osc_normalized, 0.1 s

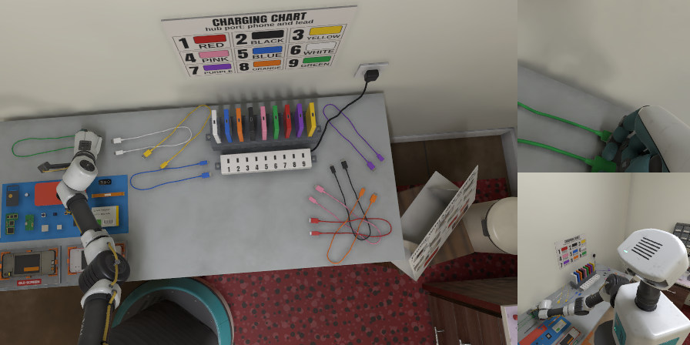R 566 -523 816, 29 9 -95, 57 -82 10, 4, tips 18 33 105, 18 60 108, 7 45 63, -10 43 56, -22 42 51. Base. Camera -92 -608 2091, 10 -13 -99, -82 -57 -1

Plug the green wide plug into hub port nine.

[0.000, 0.000, 0.000, 0.000, 0.000, 0.000, 1.00, 0.000, 0.000, 0.000, 0.000, 0.000, 0.000, 0.000, 0.000, 0.000, 0.000, 0.000, 0.000, 0.000, 0.000, 0.000, 0.000, 0.000, 0.000]
